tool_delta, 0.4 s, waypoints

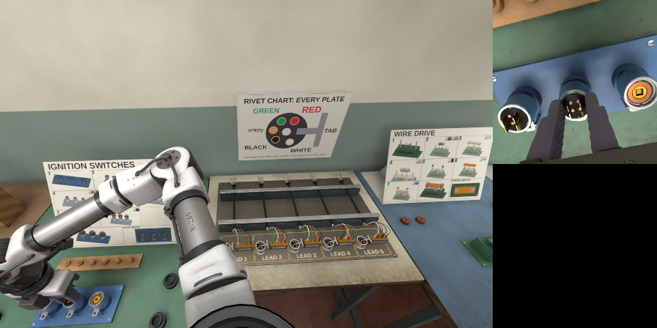R -466 613 163, -1 100 0, 100 1 6, 23. Base. Camera 677, 0 66 75, 100 0 0

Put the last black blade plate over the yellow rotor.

R500500485500500501500 B500500500
